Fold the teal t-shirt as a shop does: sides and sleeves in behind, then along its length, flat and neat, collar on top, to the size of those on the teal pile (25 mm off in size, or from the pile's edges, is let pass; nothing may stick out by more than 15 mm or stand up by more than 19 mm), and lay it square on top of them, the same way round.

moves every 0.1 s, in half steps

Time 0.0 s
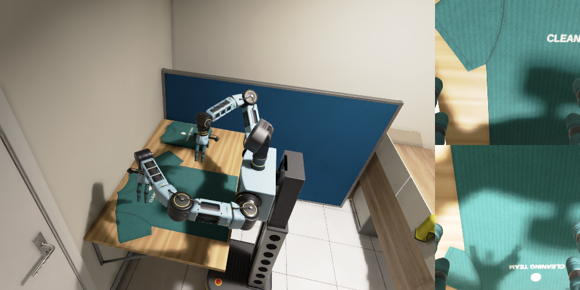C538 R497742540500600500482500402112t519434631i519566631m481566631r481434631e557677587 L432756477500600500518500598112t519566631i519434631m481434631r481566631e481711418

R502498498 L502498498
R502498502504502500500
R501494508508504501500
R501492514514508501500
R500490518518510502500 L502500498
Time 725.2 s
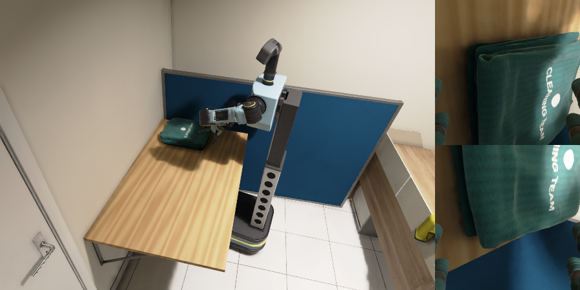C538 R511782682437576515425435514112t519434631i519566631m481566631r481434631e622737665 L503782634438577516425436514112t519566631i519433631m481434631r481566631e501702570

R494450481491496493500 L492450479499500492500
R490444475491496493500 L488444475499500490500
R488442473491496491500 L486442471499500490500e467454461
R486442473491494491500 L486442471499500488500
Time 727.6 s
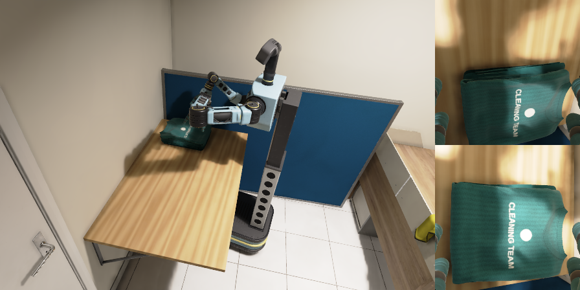C538 R487736659467591474406470517112t519434631i519566631m481566631r481434631e568732673 L480742609475596513405473517112t519566631i519434631m481434631r481566631e491674528

R463466481494498498500e454462526 L466480477
R475476486e468474519 L475486484500500496500
R489488493498500500500 L489492491
R498496498498500500500
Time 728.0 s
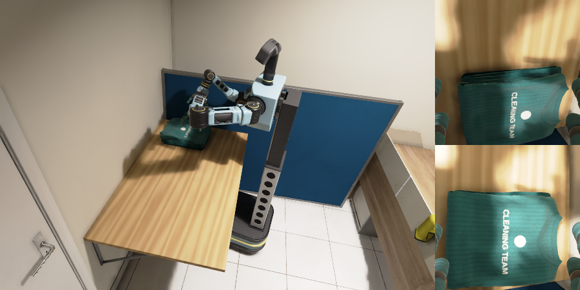C538 R482733656468590472406472517112t519434631i519566631m481566631r481434631e562727676 L476740607478597514405475517112t519566631i519434631m481434631r481566631e492673524

hold
hold
hold
hold
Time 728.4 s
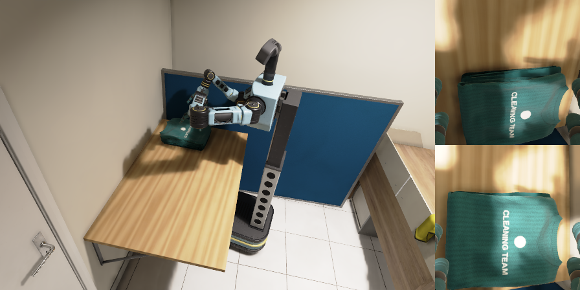C538 R482732657468590471406472517112t519434631i519566631m481566631r481434631e562727676 L476740607477596513405475517112t519566631i519434631m481434631r481566631e492673524

hold
L504500500
hold
hold
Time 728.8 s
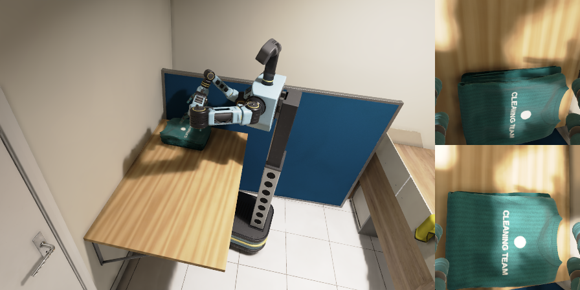C538 R482732657468590471406472517112t519434631i519566631m481566631r481434631e562727676 L476740607477596513405475517112t519566631i519434631m481434631r481566631e492673524

hold
hold
hold
hold
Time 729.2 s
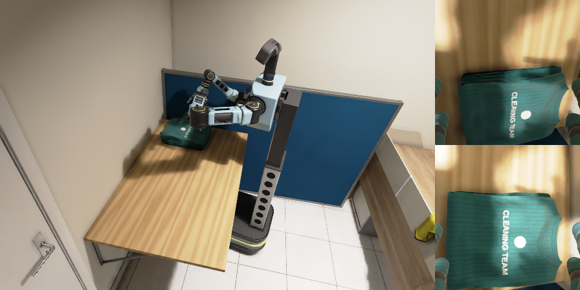C538 R482732657468590471406472517112t519434631i519566631m481566631r481434631e562727676 L476740607477596513405475517112t519566631i519434631m481434631r481566631e492673524

done
